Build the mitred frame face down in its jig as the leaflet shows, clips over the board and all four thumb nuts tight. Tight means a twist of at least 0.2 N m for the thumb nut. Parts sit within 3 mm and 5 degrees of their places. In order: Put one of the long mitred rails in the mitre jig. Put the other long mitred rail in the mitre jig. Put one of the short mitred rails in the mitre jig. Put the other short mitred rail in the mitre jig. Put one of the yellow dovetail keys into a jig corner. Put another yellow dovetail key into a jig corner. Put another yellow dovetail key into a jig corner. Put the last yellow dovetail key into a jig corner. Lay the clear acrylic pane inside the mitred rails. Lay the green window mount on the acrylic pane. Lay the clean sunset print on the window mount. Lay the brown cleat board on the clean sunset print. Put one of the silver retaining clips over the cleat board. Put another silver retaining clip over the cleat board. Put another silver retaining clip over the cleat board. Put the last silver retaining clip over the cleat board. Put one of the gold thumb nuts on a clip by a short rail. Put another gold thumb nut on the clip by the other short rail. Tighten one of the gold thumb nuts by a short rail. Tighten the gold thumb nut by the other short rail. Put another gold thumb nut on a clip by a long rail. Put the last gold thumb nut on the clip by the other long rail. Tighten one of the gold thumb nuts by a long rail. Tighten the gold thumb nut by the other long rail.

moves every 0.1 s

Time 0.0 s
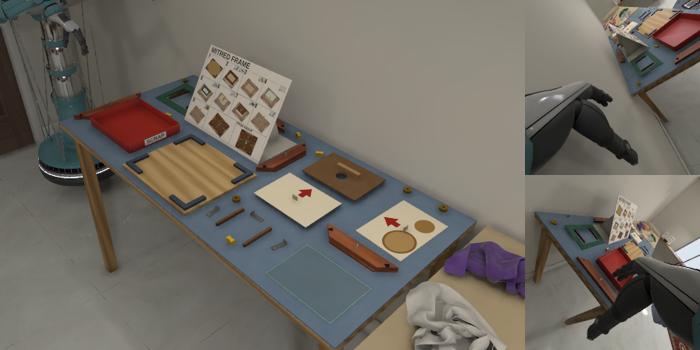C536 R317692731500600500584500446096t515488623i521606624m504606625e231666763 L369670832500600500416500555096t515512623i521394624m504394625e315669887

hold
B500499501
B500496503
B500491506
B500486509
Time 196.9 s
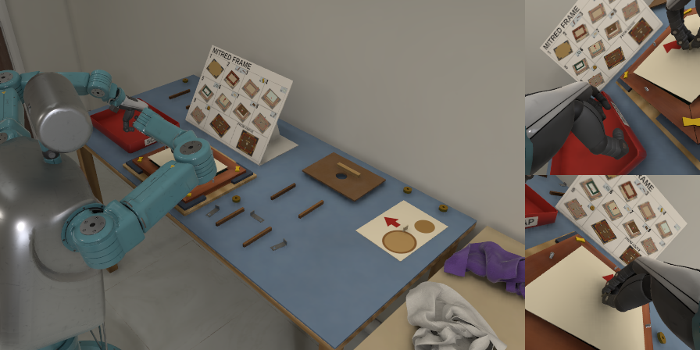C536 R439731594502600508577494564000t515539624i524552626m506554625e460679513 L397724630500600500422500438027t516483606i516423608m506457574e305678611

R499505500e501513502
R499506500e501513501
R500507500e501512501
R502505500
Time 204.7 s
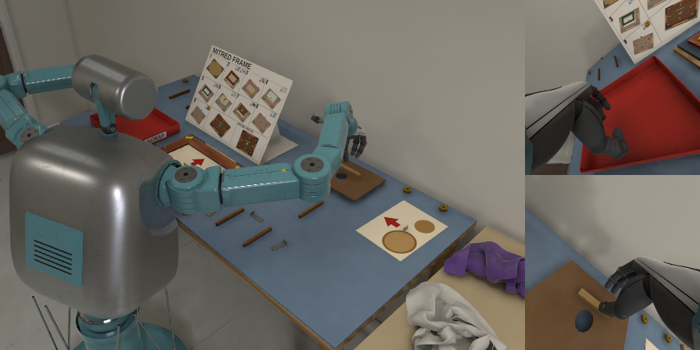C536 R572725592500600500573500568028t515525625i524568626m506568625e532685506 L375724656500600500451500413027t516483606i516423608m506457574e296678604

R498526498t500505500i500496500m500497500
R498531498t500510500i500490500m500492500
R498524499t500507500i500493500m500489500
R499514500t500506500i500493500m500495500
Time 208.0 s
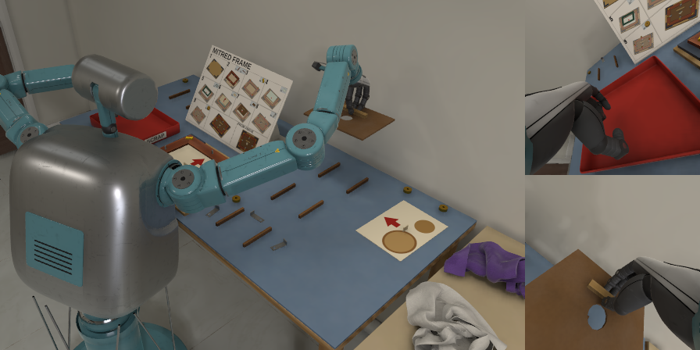C536 R570680591500600500573500568009t515535624i524558625m507559625e528669515 L375725657500600500451500413027t516483606i516423608m506457574e296678605

R470455502
R458465503
R450479504
R445490504
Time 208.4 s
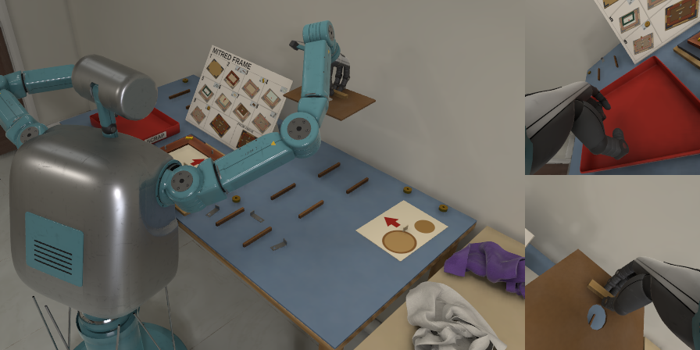C536 R552668592501600500573500568009t515535624i524558625m507559625e525662517 L375724656500600500451500413027t516483606i516423608m506457574e296678605

R443497504e498494497
R442499504
R442500504
R442500504
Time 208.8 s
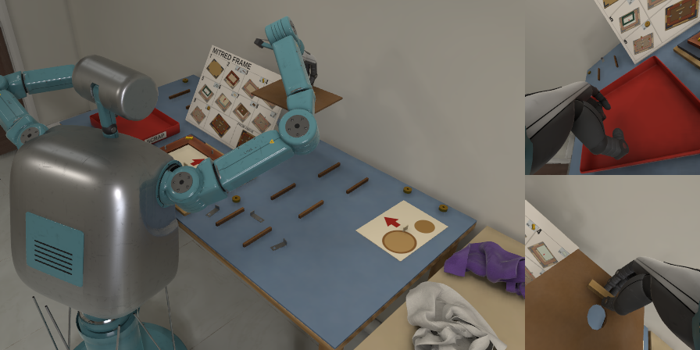C536 R528667594501600500573499568009t515535624i524558625m507559625e524660517 L375724657500600500451500413027t516483606i516423608m506457574e296678605

R442500504
R442500505e488482510
R442500505e485479511
R442499504e483480515
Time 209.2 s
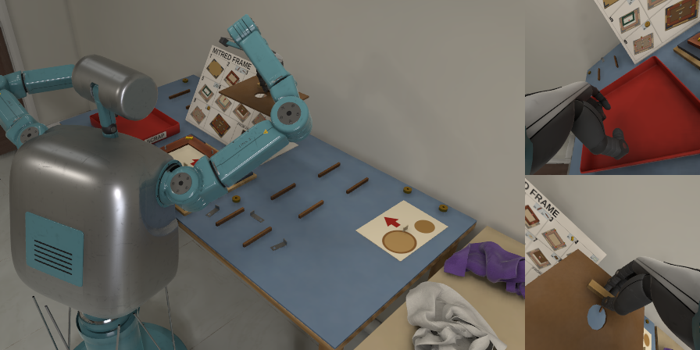C536 R503667595501600500573499568009t515535624i524558625m507559625e520654522 L375724656500600500451500413027t516483606i516423608m506457574e296678605

R442501504e480479516
R442500504e477478516
R442499504e475480519
R443500505e473483523
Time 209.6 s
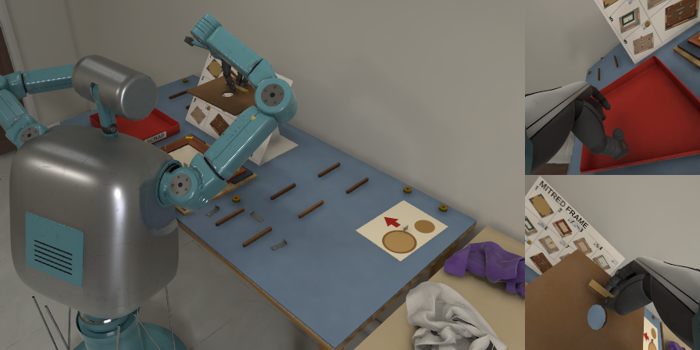C536 R479667597501600500573499568009t515535624i524558625m507559625e510645529 L375724657500600500451500413027t516483606i516423608m506457574e296678605

R443501504e470485524
R443503504e468487524
R445511504e469491524
R450521503e473496523
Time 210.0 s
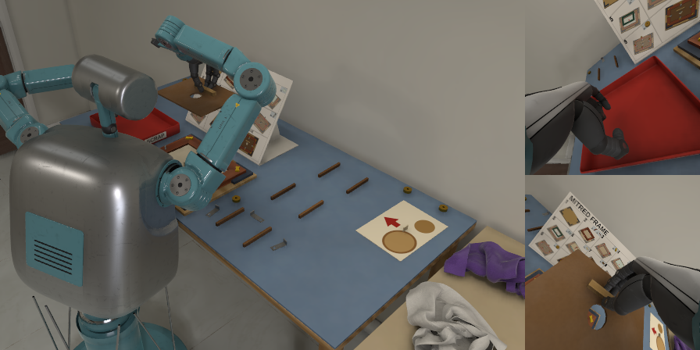C536 R456670599501600500573499568009t515535624i524558625m507559625e497639539 L375724657500600500451500413027t516483606i516423608m506457574e296678605

R461536503e482504521
R473547503e490510519
R485553502e497510513
R493555500e500508508
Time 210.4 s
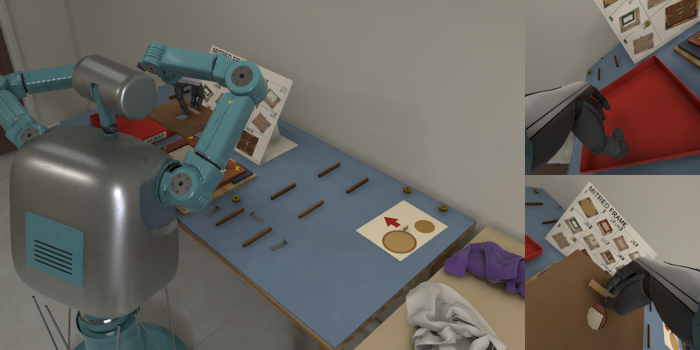C536 R446690600500600500573499568009t515535624i524558625m507559625e492642547 L375724657500600500451500413027t516483606i516423608m506457574e296678605

R498556499e503512510
R500557500e504518514
R501557500e504522516
R501556500
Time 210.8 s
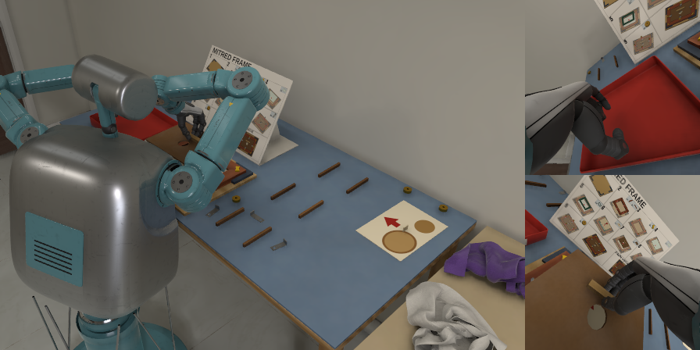C536 R446714599500600500573500568009t515535624i524558625m507559625e493649553 L375725657500600500451500413027t516483606i516423608m506457574e296678605

R500550500
R499541500e499525516
R499524500
Rt503521492m499492497
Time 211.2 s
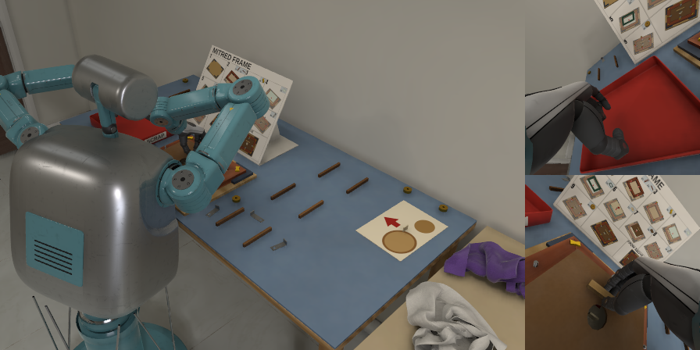C536 R446729600500600500573500568009t515535624i524558625m507559625e493658559 L375724657500600500451500413027t516483606i516423608m506457574e296678605

hold
hold
hold
R500502501500502503500
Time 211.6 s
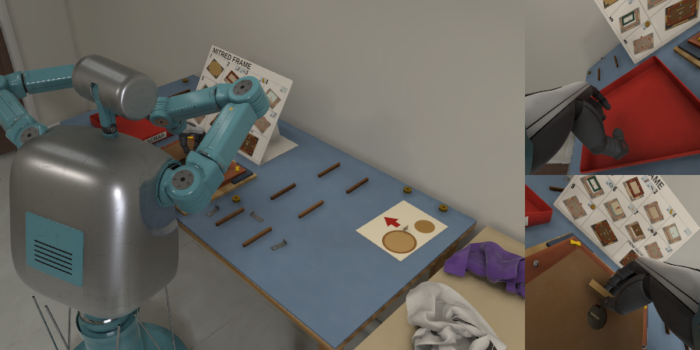C536 R446729600500600500573500568009t515535624i524558625m506559625e493658559 L375724657500600500451500413027t516483606i516423608m506457574e296678605

R500504502500503506500
R500506501500502505500
R500507500
R499507500
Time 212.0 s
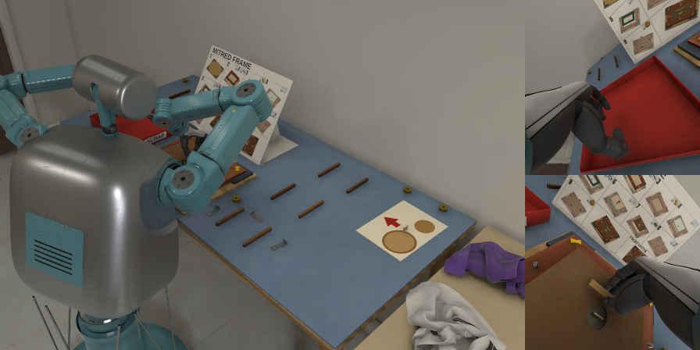C536 R445731600494600500575504566009t515535624i524558625m506559625e495661559 L375724656500600500451500413027t516483606i516423608m506457574e296678605

R500507500
R502505500
R503502500
R504502500
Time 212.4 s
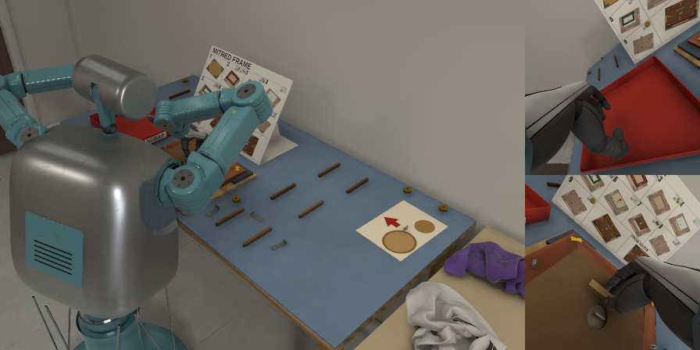C536 R446733600494600500575504566009t515535624i524558625m506559625e495662559 L375724656500600500451500413027t516483606i516423608m506457574e296678605

R503502500
R501501500500500499500
R500501500500500498500
R499501500
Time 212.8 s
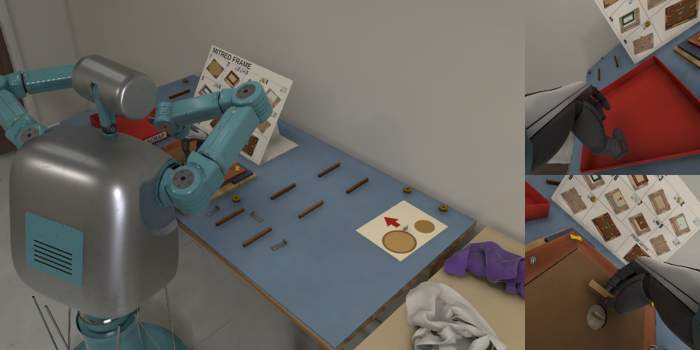C536 R446734600496600500575503567009t515535624i524558625m506559625e495662560 L375724656500600500451500413027t516483606i516423608m506457574e296678605

R499502500501500499500
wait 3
Rt501511496i499495498m500496498
R500500500t500501500i500499500m500499500
Rt500499500i500501500m500501500
R500499500t500499500i500502500m500502500
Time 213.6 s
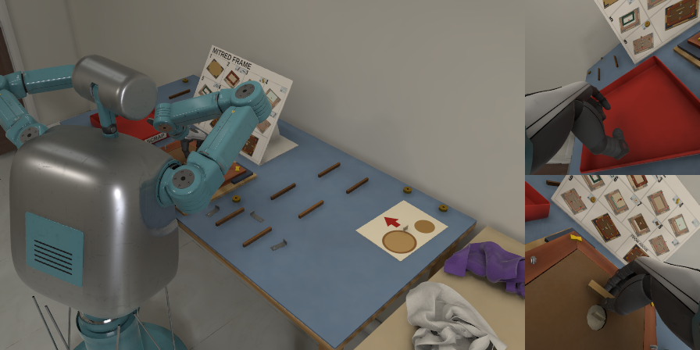C536 R446734600497600501575502567013t515532624i524560626m507560625e494662560 L375724656500600500451500413027t516483606i516423608m506457574e296678605

Rt500499500i500502500m500502500
R500498500t500498500i500503500m500503500
R500492500t500494500i500507500m500506500
R500486501i500506500m500505500
R500483501t501496500
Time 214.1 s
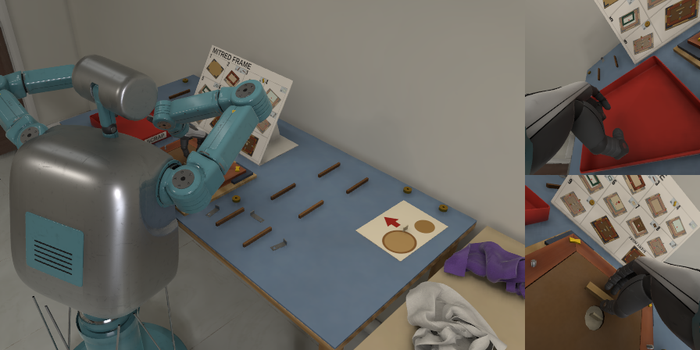C536 R446731600497600501575502567023t514528624i524566626m507566625e494661559 L375724656500600500451500413027t516483606i516423608m506457574e296678605

R500484500
R500490500
hold
hold
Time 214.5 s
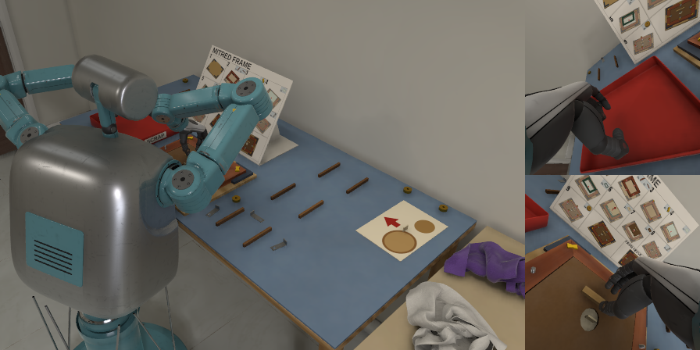C536 R446727600497600501575502567025t515527624i524567626m507566625e495659558 L375724656500600500451500413027t516483606i516423608m506457574e296678605

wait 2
Lt500500501i499499502
Lt502504508i499493510
Lt503513515i498483516
Lt499523515i500477513
Lt498523509i501483506
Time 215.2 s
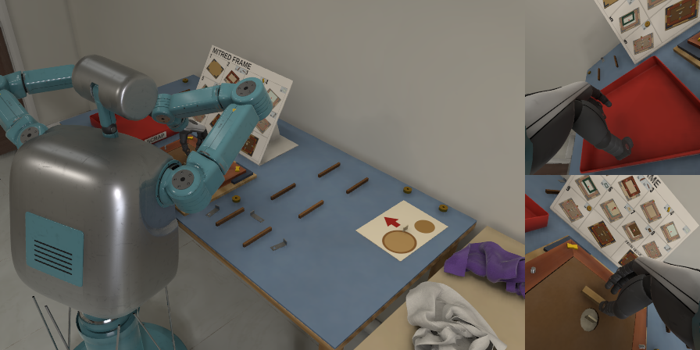C536 R446727600497600501575502567025t515527624i524567626m507566625e495659558 L375724656500600500451500413056t517500623i514401624m506457574e296678605

hold
Lt499508499i501496499
Li500497499
hold
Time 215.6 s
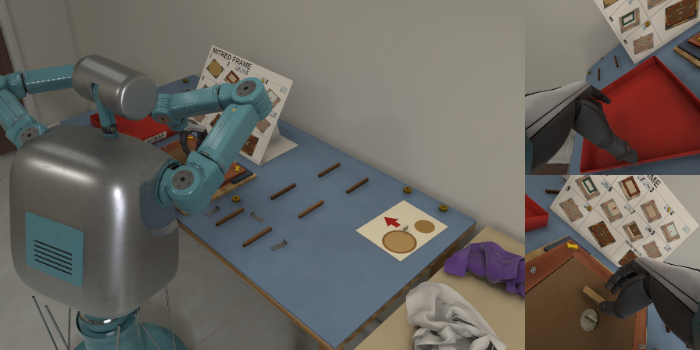C536 R446727600497600501575502567025t515527624i524567626m507566625e495659558 L375724656500600500451500413071t515512623i515395624m506457574e296678605

hold
Rt500496501i500506501m499497498
Rt500484502i498518502m499484486
Rt500471501i497529501m499479469
Rt500468498i494530498m500481460
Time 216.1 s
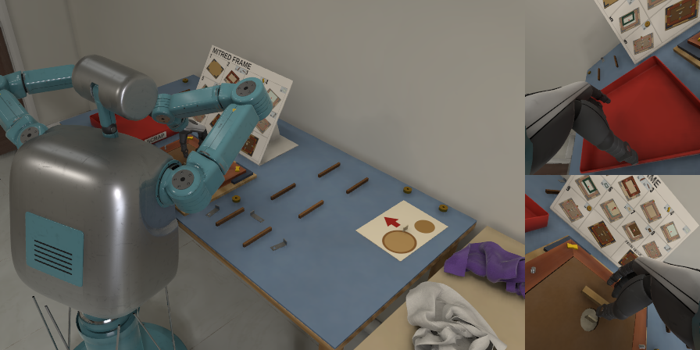C536 R446727600497600501575502567041t515512627i522585628m505551610e495659558 L375724656500600500451500413071t515512623i515394624m506457574e296678605

Rt500476496i494521496m501492468
Ri495510497m501500482
Rm500500491
Rm500500495
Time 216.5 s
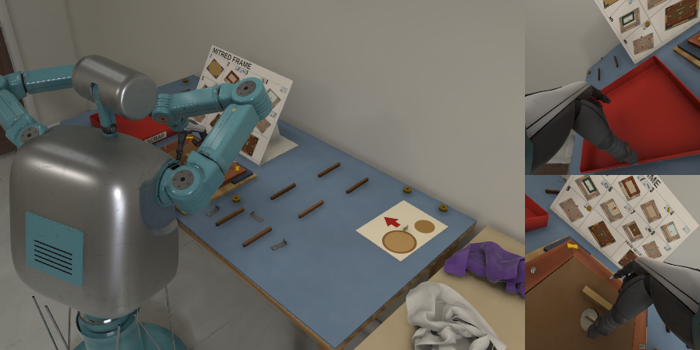C536 R446727600497600501575502567071t515489623i516605624m506544577e495659558 L375724656500600500451500413071t515512623i515394624m506457574e296678605

hold
Rm500500499
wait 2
R503500499t500502501i499497501 L502500498t500498501i500503501
R518500496500499499500t500512502i499489502e516497488 L515500489500499500500t500488502i500512502
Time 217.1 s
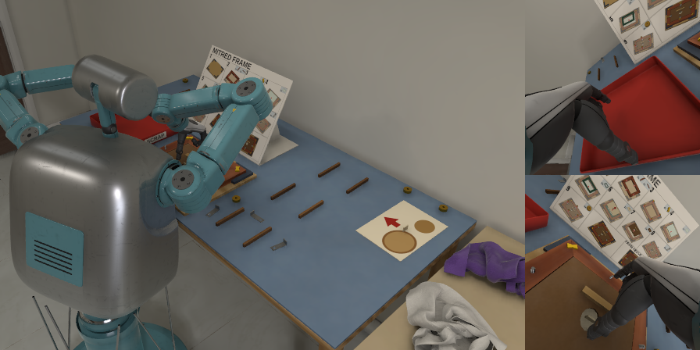C536 R446727600497600501575502567071t515488623i516605624m506543574e495659558 L375724656500600500451500413071t515512623i515395624m506457574e296678605

R537500492500497499500t500517501i499484501e531498475 L531501479500497500500t500483502i500517502
R552500488499496499500i500488500e545501462 L544501470500496500500i500514501
R559500487499495500500t500510500i500491500e549508453 L550502465500495500500t500491500i500511500
R562499487500494499500t500510500i500489500e547511446 L552501463500495500500t500492499i500510499
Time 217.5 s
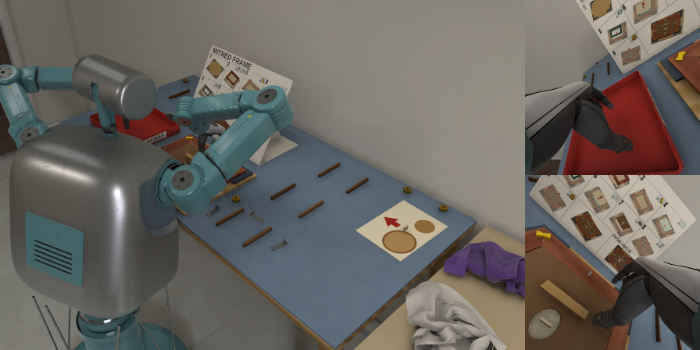C536 R466726596497600500571502571046t515505624i515589625m506543574e511660544 L391725645500600500455500411045t515495625i515413626m506457574e307672612

R563500486500495499500t500514500i500488500e543514441 L553501462500495500500t500490499i500510499
R562500486500495499500t500512500i500489500e535516440 L553501462500496500500t500490500i500511500
R562501486500495499500t500510500i500489500 L553502463500495500500t500489500i500512500
R562500487500494499500t500508500i500488500 L553501464499495499500t500490500i500511500
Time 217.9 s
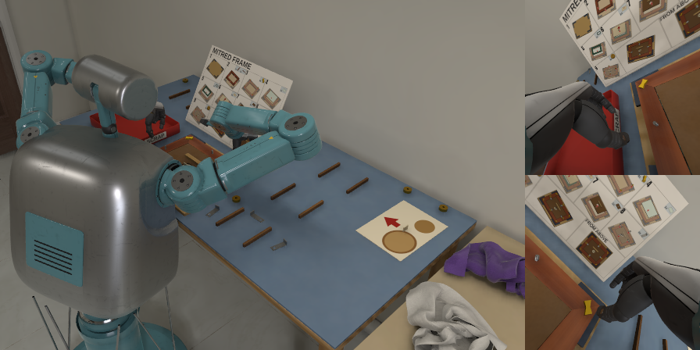C536 R491727590498600500565501576025t515519625i515575626m506543574e527667519 L413725630499600501462500408027t515484625i515426625m506457574e332664620

R561500486500495499500t500509500i500489500 L553501463499495499500t500491500i500510500e569489502
R551500488500496499500t500509500i500494500 L552502462500495500500t500490500i500504500e571490495
R539500491500497499500t500502499i500496499 L553501462500496500500t500495500i500504500e569493489
R522500496500498499500t501508498i502488497m500500498 L552502463500496500500t500497499i500504499e567497484
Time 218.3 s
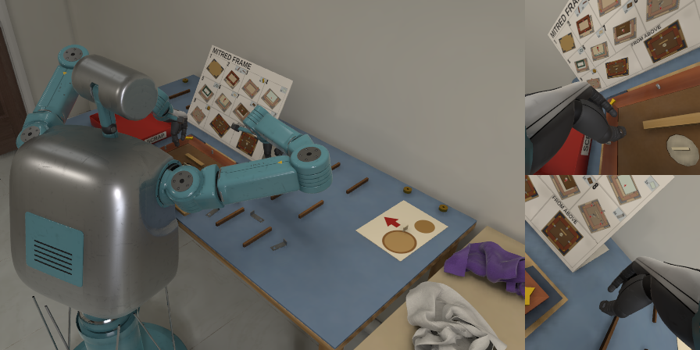C536 R513727585499600500560501580011t515528624i515565626m506543574e531675499 L435726614500600500468500405012t515473625i515435625m506457574e362661619

R508499498500499499500t500500499i500499500m500501500 L550501465500496500500t500499500i500502500e562499479
Rt501507499i501494499m500500499 L542501470500496500500t500499500e551502479
Rt501513497i502490497m500500497 L531501478500497499500t500495499i500503499m500500499e534503484
R499500501t499498501i499502501m500500501 L517501488t499500500i500499500m500499501
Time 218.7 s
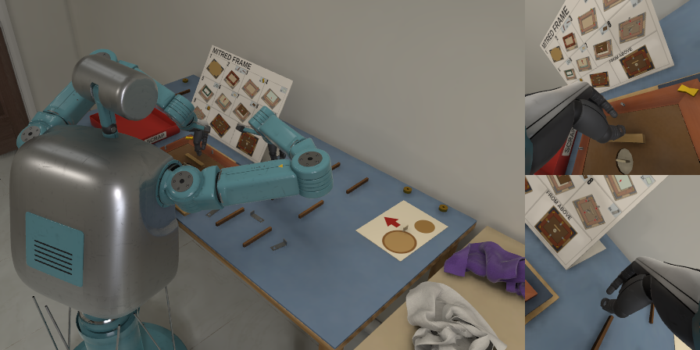C536 R515727585500600500559500581000t516535623i517556624m506543572e531676498 L453726602499600500474500404009t516471624i516437625m506457573e383661611

Rt499495502i498507502 L506500496t500497499i500503499m500499500
Lt500500501i500499501m500500501
Lt500498500i500501500
Ri500502500 Lt500494499i500505499m500500497
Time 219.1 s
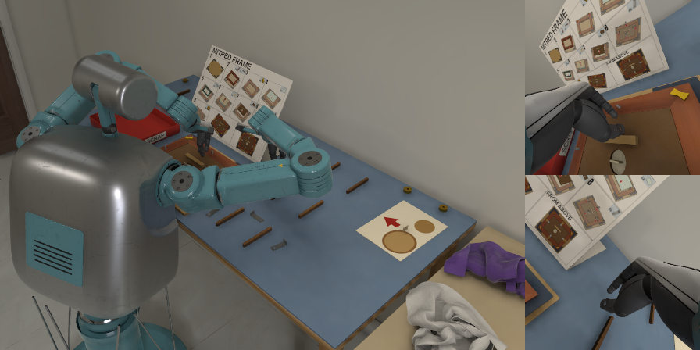C536 R515726585500600500559500581008t515530625i515562626m506544574e531676498 L455726601500600500474500403007t515469624i516438625m506457574e385661610

Lt500501500i500499500m499500500
Lm500500501
L499500500t500503501m500500502
hold
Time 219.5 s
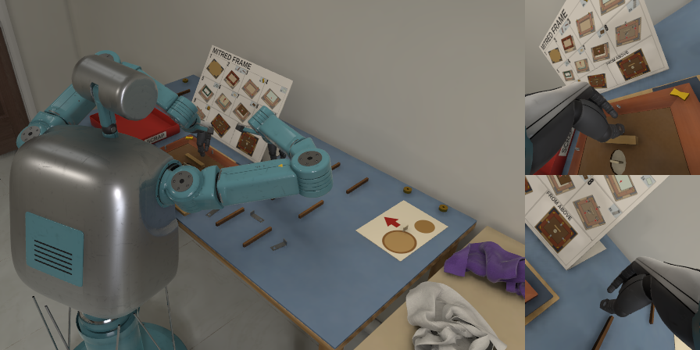C536 R515726585500600500559500581008t515530625i515563625m506544574e531676498 L454726601500600500474500403007t515469624i516437625m506457574e385661610

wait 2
B499500499
B495501491
B487503476
B478505460
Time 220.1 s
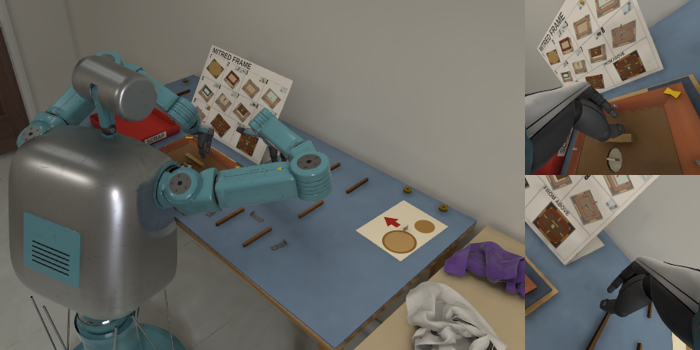C536 R516727579500600500562500579008t515530625i515563625m506544574e530676491 L456727597500600500471500404007t515469625i516437625m506456574e387661608

B471507447
B467509438
B464510433
B464509434
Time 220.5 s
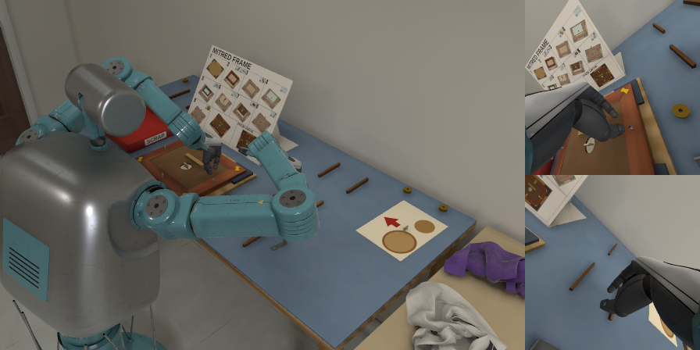C536 R520727544500600500575500566008t515530625i515563625m506544574e517676455 L464726572500600500454500411007t515469625i516437625m506456574e398661596

B467508439
B473507449
L500501501 B480505462
B489503477
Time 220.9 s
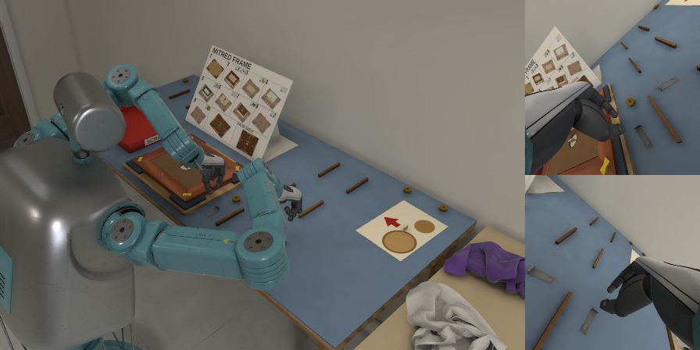C536 R517726512500600500585500553008t515530625i515563625m506544574e501676425 L467726549500600500441500420007t515469625i516437625m506456574e405661583

hold
hold
hold
hold
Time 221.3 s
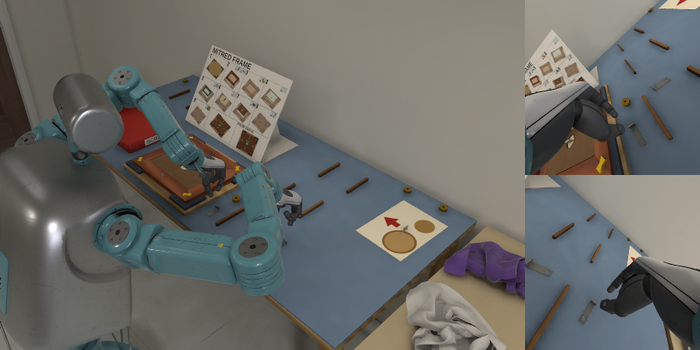C536 R517727510500600500585500552008t515530625i515563625m506544574e500676423 L467727548500600500439500420007t515469625i516437625m506456574e406661582

hold
hold
R501518500 L502517501
R501534500t500504500i500497500 L504533502t500496500i500501500e509529505
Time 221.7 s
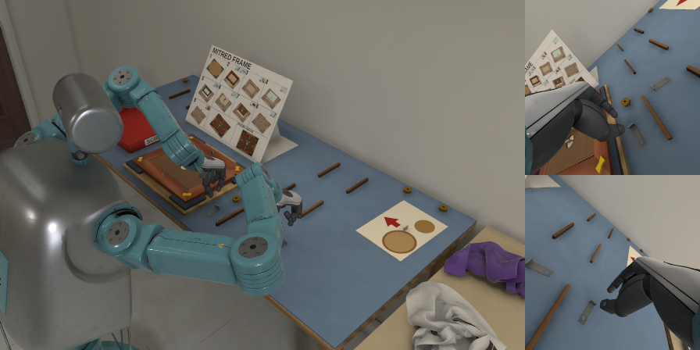C536 R517729510500600500585500552008t515530625i515563625m506544574e500677423 L467729548500600500439500420007t515469625i516437625m506456574e407663582

R501538500t500506500i500495500 L504538501t500494500i500503501e510541508
R500529501t500506500i500495500 L502529500t500494500e507534506
R499516500t500503499i500497499 L500516499i500505500e503521504
Rt501506498i501494498m500500497 L500506500t500497499i500504499e501507501
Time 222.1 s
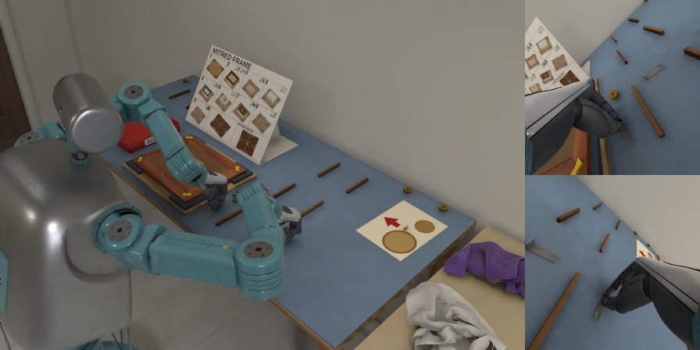C536 R517741510500600500585500552000t515536625i516558625m506544574e501680425 L468741548500600500439500420000t515463625i516440626m506456574e410676585

R500501500t500502499i500498499m500499500 Lt500494498i501507498m500500497
Rt500504499i500497499m500500498 Li501505499
Ri500498500m500500497 Lm500500497
Rm500500497 Li500503499m500500497
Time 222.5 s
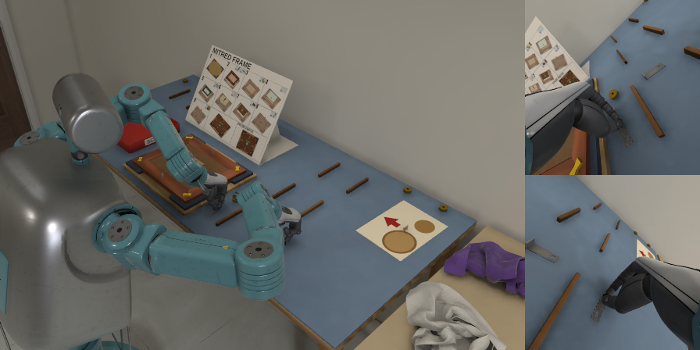C536 R517741510500600500585500552000t515539623i516555624m506544572e501680425 L468741548500600500439500420000t515460623i516445625m506456571e410676585

Rm500500497 Lm500500497
Ri500498499m500500497 Lm500500497
Rt500503499m500500497 Lm500500497
Rm500500497
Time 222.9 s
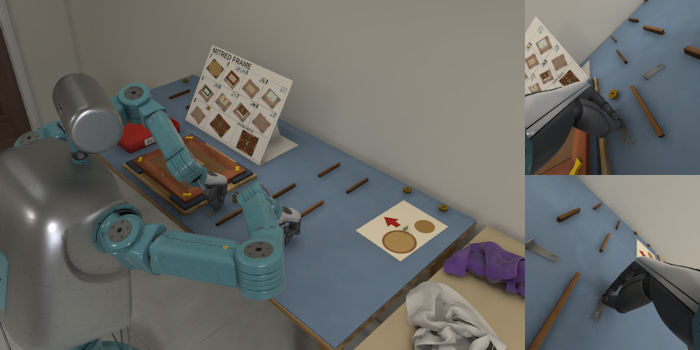C536 R517741510500600500585500552000t515539623i516554624m506544568e501680425 L468741548500600500439500420000t515459623i516445625m506456568e410676585

hold
hold
hold
R501500501
hold
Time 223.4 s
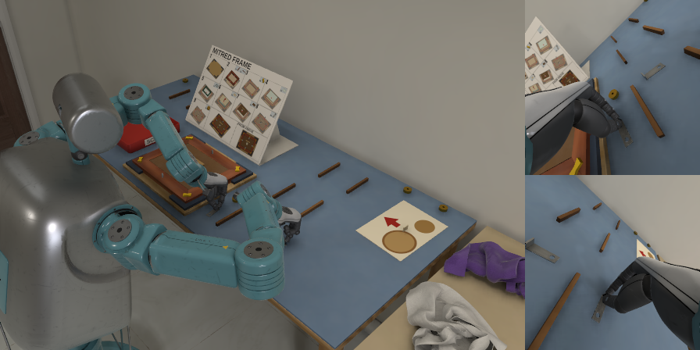C536 R518741510500600500585500552000t515539623i516554624m506544566e501680425 L468741548500600500439500420000t515459623i516445625m506456567e410676585

R501500501
hold
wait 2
R500496500 L500497500
R499489500 L499490500
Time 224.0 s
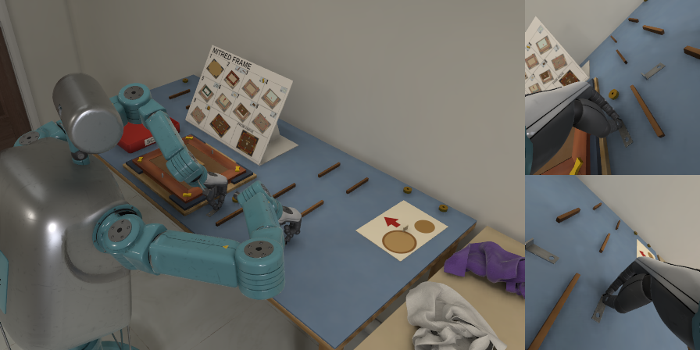C536 R518741510500600500585500552000t515539623i516554624m506544566e501680425 L468741548500600500439500420000t515459623i516445625m506456567e410676585

R498473502 L498473503
R494461508500498500500 L495460509500503500500
R480467523500485500500e501483512 L484466526500518500500
R466482538500470500500e504484521 L472482542500534500500
